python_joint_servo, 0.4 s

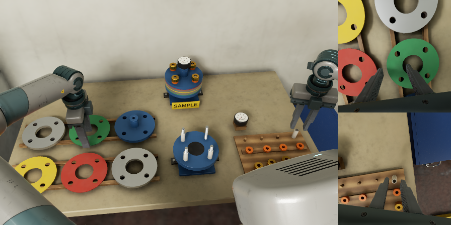R joints 107 62 -109 112 -84 84 -109, 544 -373 922, 0 0 -100, -38 -92 0, 31. L joints 108 48 -119 91 -78 74 -56, 647 360 891, 0 0 -100, 100 -8 0, 62. Torso joints 641. Camera -33 176 1688, 68 -11 -73, -17 -99 -1
right.servo_j([1.871, 1.078, -1.894, 1.950, -1.460, 1.466, -1.908])
right.gripper.move(0.031)
left.servo_j([1.885, 0.835, -2.083, 1.590, -1.360, 1.295, -0.980])
left.gripper.move(0.062)
torso.move(0.641)

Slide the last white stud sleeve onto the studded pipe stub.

right.servo_j([1.834, 1.074, -1.906, 1.954, -1.492, 1.429, -1.894])
